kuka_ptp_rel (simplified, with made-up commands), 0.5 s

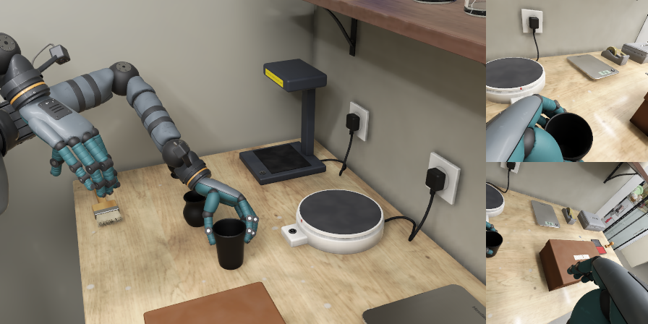R joints 127 13 -82 102 -89 98 -91, 380 43 1181, 0 0 -100, 100 0 0, 96, tips 15 -12 123, 21 106 124, 4 106 125, -13 107 122, -28 104 102. L joints -66 107 40 108 29 -18 127, 519 266 949, 35 -60 -72, -87 -50 0, 56, tips 16 -11 124, 21 -81 126, 4 -82 125, -13 -79 121, -27 -77 109. Torso joints 733. Camera 927 -467 1561, -40 79 -46, 90 43 -4

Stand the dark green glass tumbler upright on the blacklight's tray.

R: PTP_REL {A1 -0.04, A2 0.03, A3 -0.03, A4 0.17, A5 -0.03, A6 -0.04, A7 0.13}
L: PTP_REL {A1 19.62, A2 -0.75, A3 -11.84, A4 4.61, A5 13.42, A6 -6.30, A7 -7.27}
L: GRIP(41.2)
